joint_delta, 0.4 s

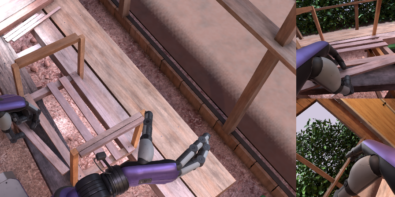R joints 3 -3 7 136 0 -45 85, 763 -370 507, 86 50 0, 50 -86 4, 168, tips 26 -19 216, 37 182 218, 7 183 219, -22 184 213, -49 181 180. L joints 19 44 -78 138 -19 -76 106, 429 99 80, 15 -43 -89, -98 -20 -7, 13, tips 30 -56 195, 30 -112 197, 11 -79 110, -18 -75 98, -39 -73 89. Torso joints 534. Camera 176 -742 1644, 42 37 -83, 79 -59 13

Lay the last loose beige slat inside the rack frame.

R500500500500500499500500t500500500i500500500m500500500r500500500 L522402525466510386505487t502488495i502511496m500501501r500500500l501500500
